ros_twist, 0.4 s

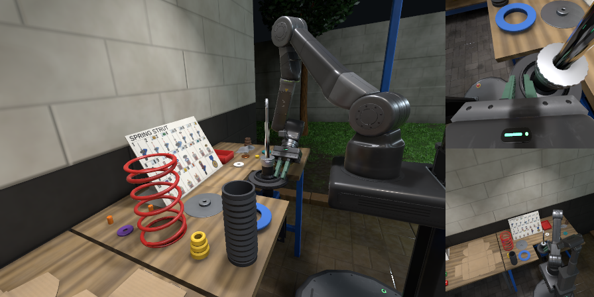R 350 -24 47, 12 70 -71, 99 -17 0, 18. Base. Camera 165 751 418, 47 -83 -30, -88 -47 -8

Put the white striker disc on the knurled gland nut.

twist: {linear: {x: -0.003, y: -0.001, z: 0.028}, angular: {x: 0.00, y: 0.00, z: 0.00}}
gripper: {position: 0.017}
cmd_vel: {linear: {x: 0.000, y: 0.000}, angular: {z: 0.000}}
